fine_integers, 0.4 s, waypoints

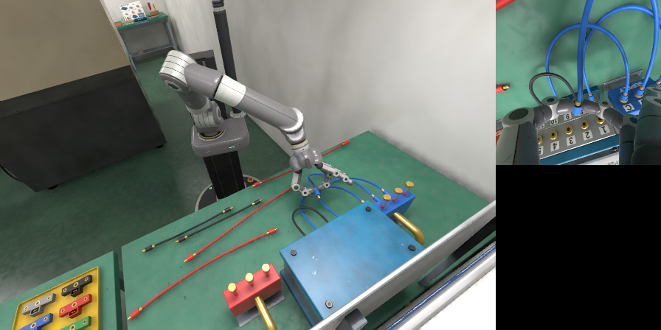R 552 374 127, 46 22 -86, 0 97 25, 11, tips 0 -19 158, 30 118 163, 0 15 159, -30 115 164. Base. Camera 1047 119 811, -72 3 -70, 16 98 -12
55172,37425,12663,849,26468,3388,1119,0,-1915,15790,3034,11830,16266,0,1534,15917,-3034,11517,16414,0,0,0

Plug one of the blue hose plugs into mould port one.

60218,42360,12541,-3191,26511,5633,0,0,-1665,15670,3034,11969,16178,0,1066,15708,-3034,11522,16408,-8,0,1
